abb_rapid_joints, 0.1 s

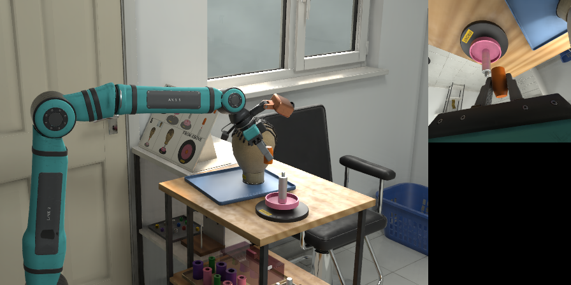R joints 9 1 94 -15 52 26, 777 -158 184, 50 -28 -82, 48 88 0, 29. Camera -309 -1720 817, 47 83 -30, 87 -49 0
MoveAbsJ [8.9,1.2,93.9,-14.7,52.0,25.6], vmax, fine, tool0;
g_MoveTo 28.5;

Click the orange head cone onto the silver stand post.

MoveAbsJ [13.4,3.6,91.0,-10.6,50.5,17.8], vmax, fine, tool0;
g_MoveTo 0.0;
